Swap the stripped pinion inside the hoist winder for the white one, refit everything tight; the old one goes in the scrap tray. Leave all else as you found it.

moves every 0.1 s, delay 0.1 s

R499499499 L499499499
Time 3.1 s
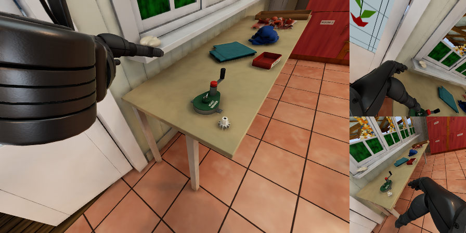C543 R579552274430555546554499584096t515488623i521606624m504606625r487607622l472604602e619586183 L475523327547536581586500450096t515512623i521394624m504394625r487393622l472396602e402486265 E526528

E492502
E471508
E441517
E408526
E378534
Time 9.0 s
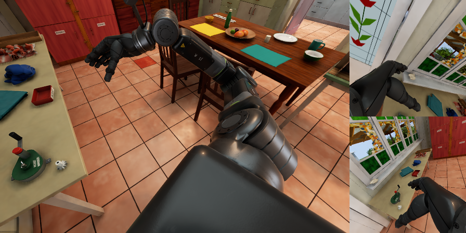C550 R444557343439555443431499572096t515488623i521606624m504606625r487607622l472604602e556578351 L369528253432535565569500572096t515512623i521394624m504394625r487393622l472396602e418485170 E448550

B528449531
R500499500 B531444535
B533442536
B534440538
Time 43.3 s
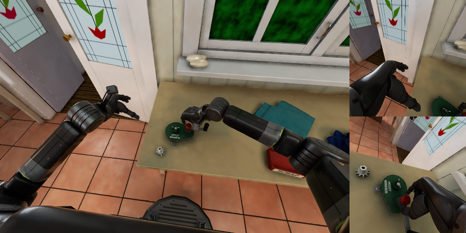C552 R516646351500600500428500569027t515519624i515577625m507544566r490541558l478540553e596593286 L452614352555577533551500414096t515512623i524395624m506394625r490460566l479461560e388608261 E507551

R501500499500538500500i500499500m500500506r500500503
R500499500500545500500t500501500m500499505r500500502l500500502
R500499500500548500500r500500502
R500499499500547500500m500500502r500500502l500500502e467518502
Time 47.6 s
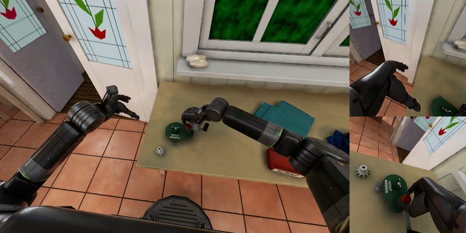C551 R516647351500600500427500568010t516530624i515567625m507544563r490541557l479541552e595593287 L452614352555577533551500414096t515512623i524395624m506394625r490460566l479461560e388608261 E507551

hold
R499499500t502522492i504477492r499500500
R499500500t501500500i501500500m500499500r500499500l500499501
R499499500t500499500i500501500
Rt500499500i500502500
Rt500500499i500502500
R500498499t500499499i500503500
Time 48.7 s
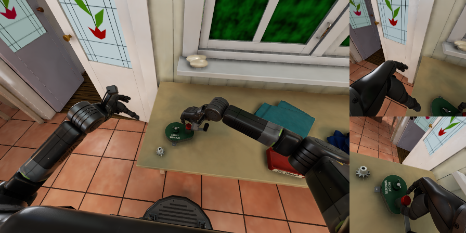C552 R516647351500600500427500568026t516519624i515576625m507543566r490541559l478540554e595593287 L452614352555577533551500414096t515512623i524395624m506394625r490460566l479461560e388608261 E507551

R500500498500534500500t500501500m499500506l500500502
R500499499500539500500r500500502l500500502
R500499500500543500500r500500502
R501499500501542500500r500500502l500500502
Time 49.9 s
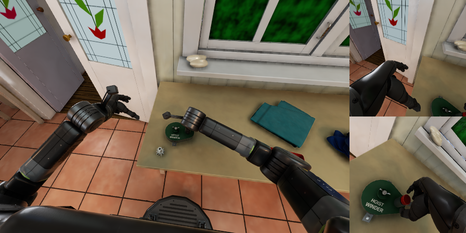C552 R516647351500600500518500598029t515516624i515577625m506543574r490541566l479539559e580606285 L453614352555577533551500414096t515512623i524395624m506394625r490460566l479461560e388608261 E507551

R500499500500502500500
R501499500500505500500t500502500i500498500
R501500500t500504500i500495500
Rt500504500
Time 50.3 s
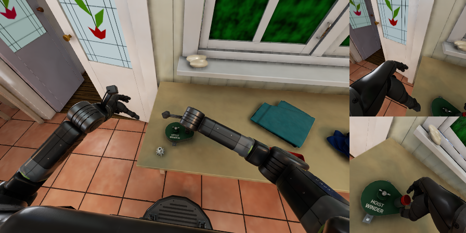C552 R516647351500600500522500597028t515517624i515577625m506543574r490541566l479539559e579606285 L452614352555577533551500414096t515512623i524395624m506394625r490460566l479461560e388608261 E507551

R501500499t500504500i500495500
R501500499t500503500i500495500
Rt500503500
Rt500503500i500495500
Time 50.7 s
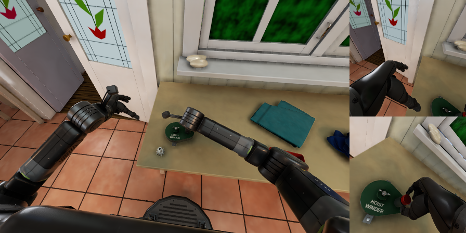C552 R516647351500600500523500597020t515521624i516571625m506543574r490541566l479539559e578606285 L452614352555577533551500414096t515512623i524395624m506394625r490460566l479461560e388608261 E507551

Rt499503500i499495500
Rt499503500i499500500
Rt500503501
Rt500504500
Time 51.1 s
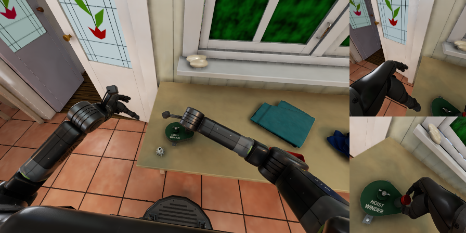C552 R516647351500600500523500597016t515525624i515569626m506543574r490541566l479539559e578606285 L452614352555577533551500414096t515512623i524395624m506394625r490460566l479461560e388608261 E507551

Rt500504500
Rt500505500
Rt500501500i500498500
Rt502518495i503481495m500500498r500500499l500500499
Rt504533486i506465486m501500497r500500497l500500497
Rt506543478i508458478m501500497
Rt505542478m500500497r500500497
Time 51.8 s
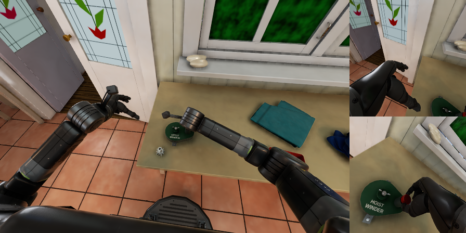C552 R516647351500600500523500597010t515530624i515567625m506543572r490541564l479539557e578606285 L452614352555577533551500414096t515512623i524395624m506394625r490460566l479461560e388608261 E507551

Rt505543477i508458477m500500497r500500497l501501498
Rm500500497l501501498
Rt505542478m500500497r500500497l501501498
R501499500500499501500i508457477m500500497r500500497l500500498
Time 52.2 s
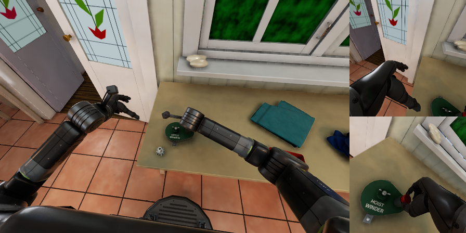C551 R516647351500600500523500597010t515531624i516568625m507543568r490540561l479540555e578606285 L452614352555577533551500414096t515512623i524395624m506394625r490460566l479461560e388608261 E507551

R501499500500491501500
R501499500500481500500m500500497r500501497l500500498
R501499500500473500500
R501499500500468500500
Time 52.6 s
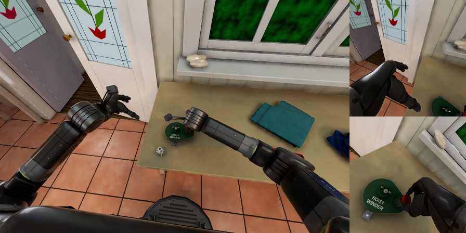C551 R516647351500600500506500600010t515531624i515568625m507543565r491541557l479540552e582605285 L453614352555577533551500414096t515512623i524395624m506394625r490460566l479461560e389608261 E507551

R501499500500465500500m500501499r499501499l500501499e526482501
R500499500500465500500
R500499501499465501500
R500499501499466501500
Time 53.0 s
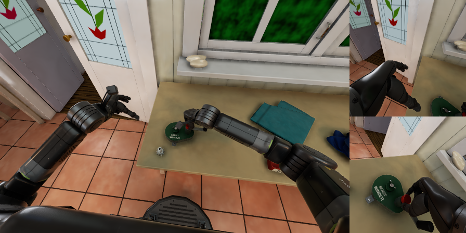C551 R516648351501600500460500592010t515530624i515567625m507544563r490542556l478541551e591599285 L452614352555577533551500414096t515512623i524395624m506394625r490460566l479461560e388608261 E507551

R500499501500469501500
R500499500500474501500
R499498500500484501500
hold
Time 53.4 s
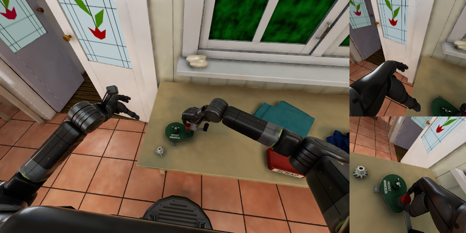C551 R516647351500600500428500569010t515530624i515567625m507544563r490542556l478541551e595593287 L452614352555577533551500414096t515512623i524395624m506394625r490460566l479461560e388608261 E507551

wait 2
R499499500500500500500t502523492i504476492
R499500500t500499500i500499500
Ri500501500
R499499500t500499500i500502500
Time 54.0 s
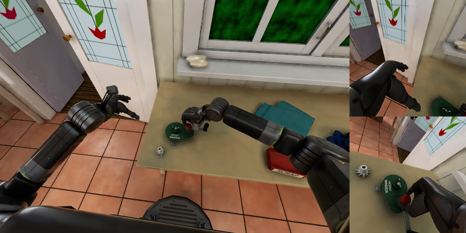C551 R516647351500600500426500567013t515528625i515568625m507544563r490542556l478541551e596592287 L452614352555577533551500414096t515512623i524395624m506394625r490460566l479461560e388608261 E507551

Ri500502500
R500498499t500499499i500503500
R501497499t500491499i500508500m500499504r500499504l500499501
R501497500500502500500t500487499i500510500m500500506l500498505
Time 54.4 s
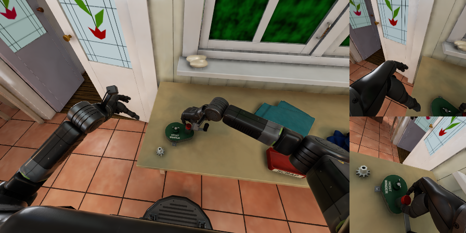C551 R516647351500600500426500567017t515525624i515571625m507544563r490542556l478541551e595592287 L452614352555577533551500414096t515512623i524395624m506394625r490460566l479461560e388608261 E507551

R501498500500512500500t500490500i500506500m500500506r500497504
R500499499500524500500t500496500i500501500m500500506r500499505l500499503
R500500498500535500500t500501500m500500505r500500504l501500502
R500499499500541500500l501500502
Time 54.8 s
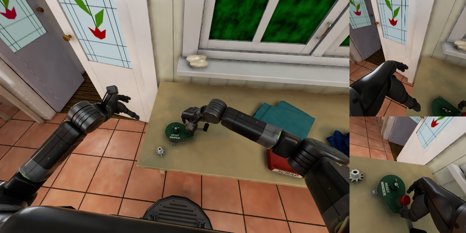C552 R516647351500600499443500582031t515515624i515578625m507543571r490539562l478539556e595594286 L452614352555577533551500414096t515512623i524395624m506394625r490460566l479461560e388608261 E507551

R500499499500545500500r500500502e476520499
R500499500501544500500m500500501r500500502l500500502
R501499500501541499500
R501499500500533499500
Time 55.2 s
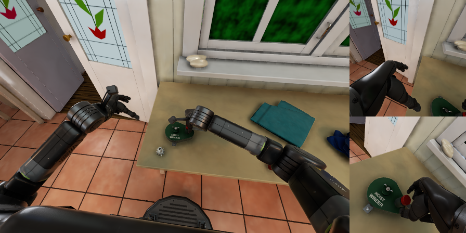C552 R516647351499600500499500600029t515516624i515577625m507544574r490540565l478539558e587602285 L452614352555577533551500414096t515512623i524395624m506394625r490460566l479461560e388608261 E507551

R501500499499520499500
Rl501500501
R502500499500502500500
R501500499
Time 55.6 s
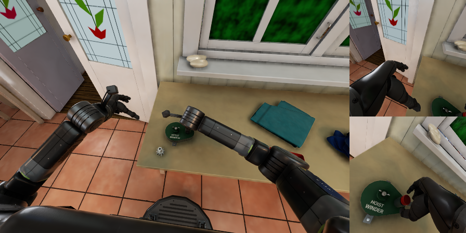C552 R516647351500600500523500597029t515516624i515577625m507544574r490540566l479539559e579605286 L453614352555577533551500414096t515512623i524395624m506394625r490460566l479461560e389608261 E507551

hold
hold
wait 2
R501499500500487500500
R501499500500474500500e523489499
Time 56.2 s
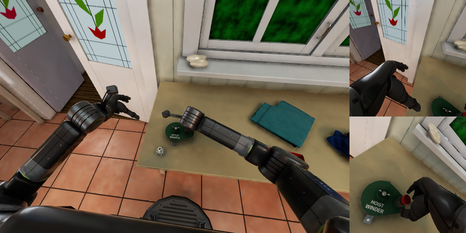C552 R516647351500600500523500597029t515516624i515577625m507544574r490540566l479539560e579606286 L452614352555577533551500414096t515512623i524395624m506394625r490460566l479461560e388608261 E507551

R502499500500463500500
R502499499500458500500
R501500499500455500500
R501498500500456501500
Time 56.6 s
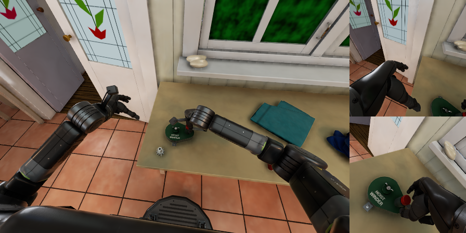C551 R516647351501600499479501598029t515516624i515577625m507544574r490540566l479539560e589601285 L452614352555577533551500414096t515512623i524395624m506394625r490460566l479461560e388608261 E507551

R500498500500460501500e517476507
R500498501500467501500t500502501i500498500
R496499504500479501500t500505500i501494499l500500499
R493500509t500501500i500498500l500499500
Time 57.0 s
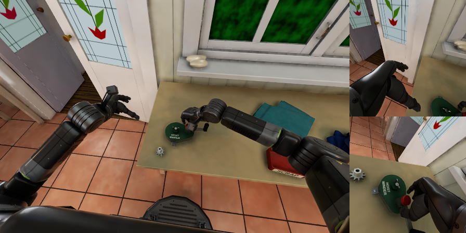C551 R516647351501600500431501573029t515516624i515577625m507544574r490540566l479539560e595592288 L452614352555577533551500414096t515512623i524395624m506394625r490460566l479461560e388608261 E507551

R496500513t500501500
R502499516t500501500
R498499518i500501500
R490499517t498508500l500501500
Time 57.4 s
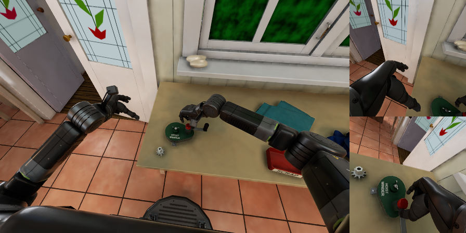C551 R515647356500600499426501567032t516512625i515575625m507544574r490540566l479538560e592591291 L452614352555577533551500414096t515512623i524395624m506394625r490460566l479461560e388608261 E507551

R482499509t499510500
R478499499t502512499
R481499486t506511499
R489500477t510507500
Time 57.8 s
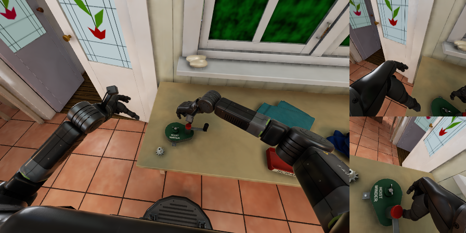C552 R510647360500600500426501567027t507517624i515575625m507544574r490540566l478539560e586591293 L452614352555577533551500414096t515512623i524395624m506394625r490460566l479461560e388608261 E507551

R502501476t510499501
R514502481t507493502
R521500493t503492501
R522500502t499491501
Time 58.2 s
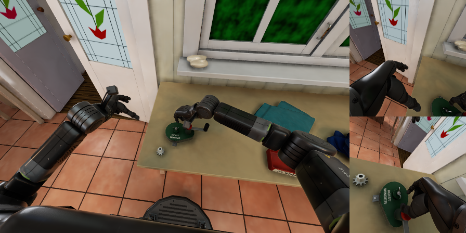C551 R509647353500600500426500567017t520527623i515575625m507544574r490540566l478539560e590592291 L453614352555577533551500414096t515512623i524395624m506394625r490460566l479461560e389608261 E507551

R517500512t496491501
R511500518t493492501e498493506
R500499520t491497500
R491500518t490504500
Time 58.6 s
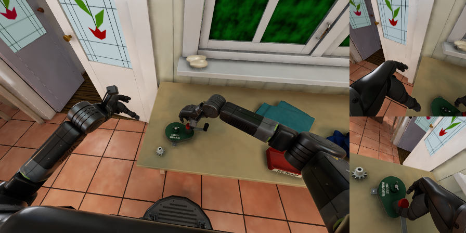C551 R514647356500600499426501567033t523512625i515575625m507544574r490540566l478539560e592591291 L452614352555577533551500414096t515512623i524395624m506394625r490460566l479461560e388608262 E507551

R483500510t491510499
R479499500t496514499
R481499487t502515500
R488499479t509514500
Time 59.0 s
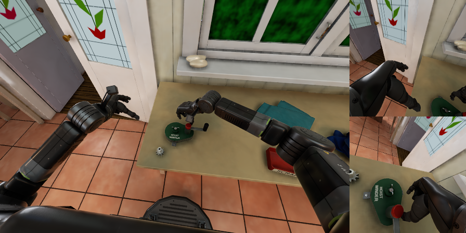C552 R510647360501600499426501567034t504510623i515575625m507544574r490540566l478539560e587590293 L452614352555577533551500414096t515512623i524395624m506394625r490460566l479461560e388608261 E507551

R499500475t514509501
R511502478t514499502
R520503489t512490503
R523503500t507485503
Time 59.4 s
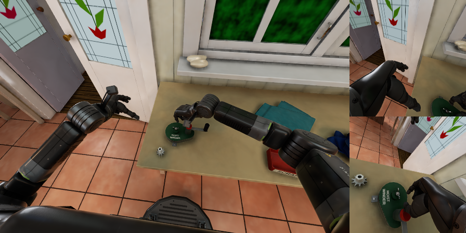C552 R509646353500600500425500566010t514534621i515575625m507544574r490540566l478539560e590591291 L453614351555577533551500414096t515512623i524395624m506394625r490460566l479461560e389608261 E507551

R520503512t501483503
R514502518t495484502
R503501521t493488501
R494501520t489496501
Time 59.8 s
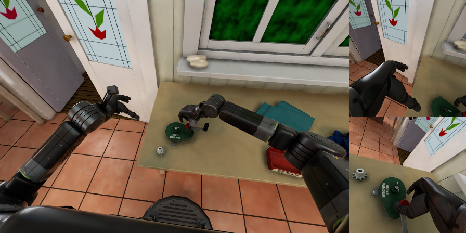C551 R514647355500600499426500567029t530515624i515575625m507544574r490540566l478539560e592591291 L453614352555577533551500414096t515512623i524395624m506394625r490460566l479461560e389608262 E507551

R484501511t490505500
R479500500t490514500
R480500487t496518500
R486500479t504519500e504503497
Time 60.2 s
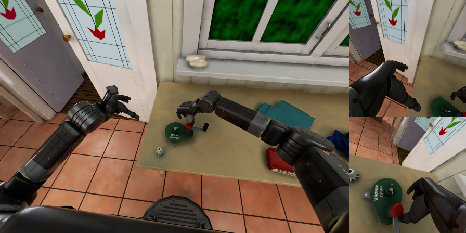C552 R510647360501600499426501567041t507503624i515575625m507544574r490540566l478539560e586590293 L452614352555577533551500414096t515512623i524395624m506394625r490460566l479461560e388608261 E507551

R497500475t513516501 Le497497501
R506501477t521511502
R513502485t525503503
R514504490t526495504
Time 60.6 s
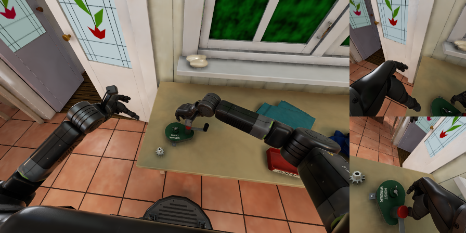C552 R510646354501600501425500566014t496530620i515575625m507544574r490540566l478539560e590590291 L452614351555577533551500414096t515512623i524395624m506394625r490460566l479461560e387607260 E507551

R513503489t526488505
R508502485499501501500t527486504
R502500489t523495500
Rt505497500
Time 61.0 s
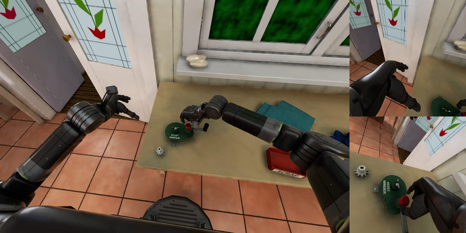C552 R515647352500600500425500566023t520521625i515575625m507544574r490540566l478539560e595590289 L452614351555577533551500414096t515512623i524395624m506394625r490460566l479461560e387607261 E507551

Rt491498500
Rt487499500
Rt490500500
hold
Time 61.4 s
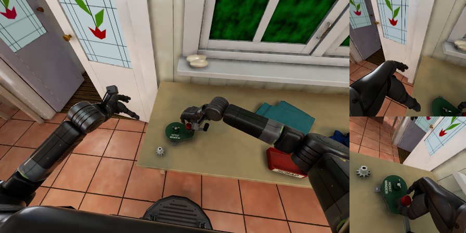C552 R516647351500600500426500567026t520518624i515575625m507544574r490540566l478539560e596590288 L452614352555577533551500414096t515512623i524395624m506394625r490460566l479461560e388607261 E507551

R501499499t498503500i500498500
Rt499505500i500495500
hold
Rt500504500i500495500
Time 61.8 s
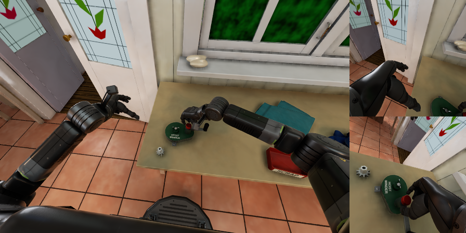C551 R516647351500600500426500567021t515521624i515572625m507544574r490540566l478539560e596591288 L452614352555577533551500414096t515512623i524395624m506394625r490460566l479461560e388607261 E507551

Rt500504500i500495500
Rt500504500
Rt500504500i500495500
Rt500500499i500499500
Rt501510497i502490497m500500499r500500499l501500499
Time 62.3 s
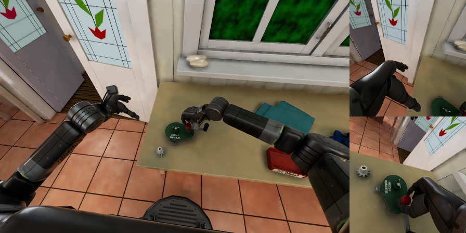C552 R516647351500600500426500567015t515526625i515568626m507544574r490540566l478539560e596591288 L452614352555577533551500414096t515512623i524395624m506394625r490460566l479461560e388607261 E507551

Rt501520494i503480493m500500497r500500497l501500497
Rt502528491i504473490
R501498499500496500500m500500497r500500497
R501497499500492500500m500500497r500500497l501500498
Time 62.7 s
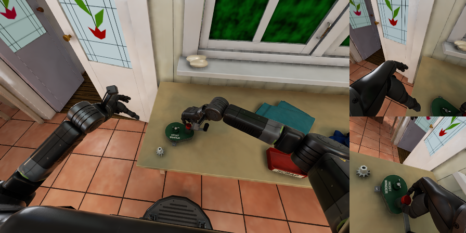C552 R516647351500600500426500567012t515527624i515566625m507544571r490540563l479539557e596591288 L452614352555577533551500414096t515512623i524395624m506394625r490460566l479461560e388607261 E507551

R501496500500490500500t503526491i505474490m500500497l501500498
R501495500501490500500m500500497r500500497l500500498
R501494500501490500500m500500497r500500497l500500498
R500494499500491500500
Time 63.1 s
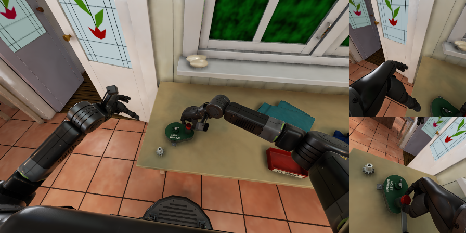C552 R516647351500600500417500556012t515528624i519566625m507544568r490540560l479540555e596589289 L452614352555577533551500414096t515512623i524395624m506394625r490460566l479461560e388607261 E507551

R500494499500494500500i500474489m500500497r500501497l500501498
hold
hold
Rt504527490i505474490m500501498r500501499l500501499
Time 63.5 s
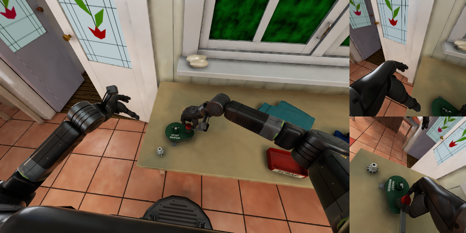C552 R516647351501600500413501550012t515527624i515566625m507544564r490541557l478540552e596588289 L452614351555577533551500414096t515512623i524395624m506394625r490460566l479461560e388607261 E507551

hold
R501495500t501514496i502486496m500500499
R501496500t499500500i498500500m500499501r500499500l500499501
R500497499t499499500i498501500
R501498499t499499500i499501500
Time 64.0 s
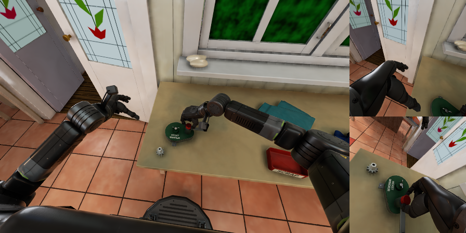C552 R516646351500600500414500550014t516527624i516567625m507544563r490541557l478541552e596588289 L452614351555577533551500414096t515512623i524395624m506394625r490460566l479461560e388607261 E507551

R501500499t500499499i500502499
Rt500498499i500502499
R501502499t500492500i500508500m500500504r500500502l501500502
R501502499i500506500m500500506r500501505l501498503
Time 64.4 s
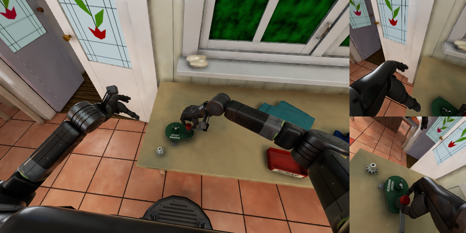C552 R516646352500600500414500550017t516524624i515569625m507544564r490540557l478540553e596588290 L452614352555577533551500414096t515512623i524395624m506394625r490460566l479461560e388607261 E507551

R501502498500506500500t500495500m499500506r500500505l501499505
R501501498500517500500t500499500i500501500m499500506
R498500501500520500500r500500502l500500503
R493499505500512501500m500500503r500500502
